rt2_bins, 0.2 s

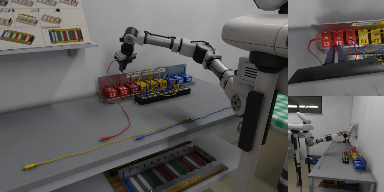R 920 171 195, 53 -3 -85, 12 -99 11, 11. Base. Camera -209 723 511, 79 -49 -36, -52 -85 0

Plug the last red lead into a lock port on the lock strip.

0 151 153 121 143 113 114 255 128 128 128
